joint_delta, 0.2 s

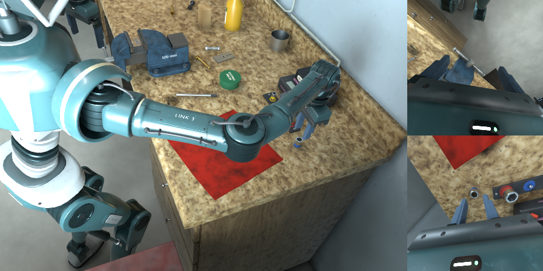R joints 81 69 -77 63 85 -93 28, 474 -567 443, 1 0 -100, 57 82 0, 36. L joints 89 40 -64 132 106 -109 94, 298 132 552, 0 0 -100, 0 100 0, 110. Torso joints 419. Base. Camera -266 -705 1180, 55 36 -75, 59 -80 5

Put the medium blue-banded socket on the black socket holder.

R521502442499524532501500 L504498502497505498501500 T497
